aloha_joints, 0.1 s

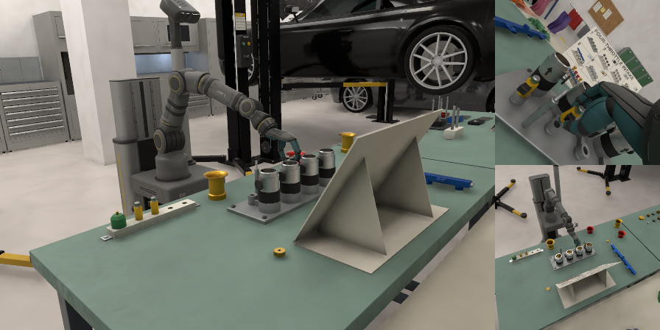R joints 4 22 11 90 -25 17 24, 640 48 94, 26 0 -97, 97 1 26, 25, tips 13 19 105, 17 57 105, 3 57 105. Torso joints 430. Base. Camera 1359 -859 419, -68 68 -28, 71 70 -4
[0.074, 0.388, 0.194, 1.568, -0.435, 0.305, 0.419, 0.31, 0.013, 0.019, 0.105, 0.017, 0.057, 0.105, 0.003, 0.057, 0.105, 0.430, 0.000, 0.000, 0.000]

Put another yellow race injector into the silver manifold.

[0.143, 0.416, 0.271, 1.539, -0.391, 0.339, 0.308, 0.13, 0.013, 0.031, 0.102, 0.017, 0.051, 0.104, 0.004, 0.053, 0.104, 0.430, 0.000, 0.000, 0.000]
